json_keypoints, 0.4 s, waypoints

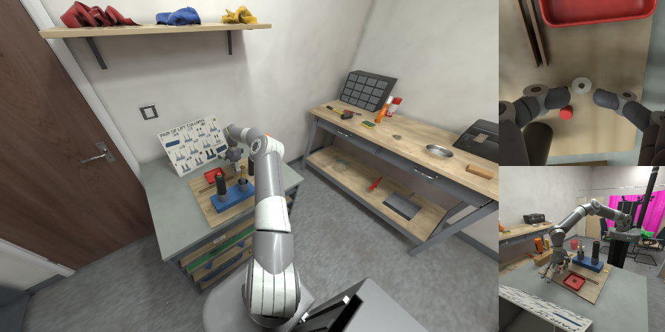R 719 -298 885, 0 0 -100, 98 -22 0, 25, tips 0 -25 158, 30 118 163, 0 23 160, -30 124 157. Camera 6 107 1658, 59 -44 -68, -60 -80 0
{"arm": {"points": [718.4, -297.8, 1004.9, 696.7, -292.7, 884.8, 740.9, -302.4, 884.9], "thumb": [0.0, -25.4, 158.1], "index": [30.3, 117.8, 162.9], "middle": [0.0, 23.1, 160.5], "ring": [-30.3, 124.2, 157.0]}}

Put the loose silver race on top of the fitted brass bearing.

{"arm": {"points": [719.6, -298.6, 986.3, 697.8, -293.4, 866.2, 742.3, -303.3, 866.4], "thumb": [0.0, -26.1, 158.1], "index": [30.3, 120.8, 159.9], "middle": [0.0, 22.6, 160.5], "ring": [-30.3, 124.1, 157.6]}}
